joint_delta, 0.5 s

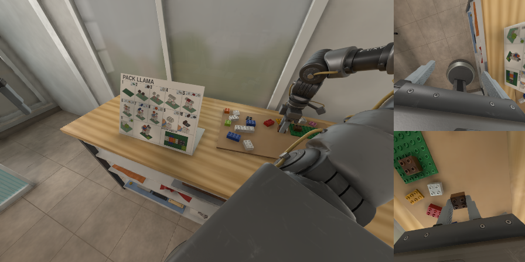R joints 25 122 -50 111 -61 20 68, 222 -667 70, 0 0 -100, -47 88 0, 31. L joints 135 -4 -146 51 -82 69 126, 608 169 302, 0 0 -100, 0 -100 0, 110. Torso joints 607. Base. Head -39 43. Camera 114 -52 489, 57 -46 -68, -63 -78 0

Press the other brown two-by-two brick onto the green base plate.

R492504372287545596261470 L500500500500500499500500 E501500
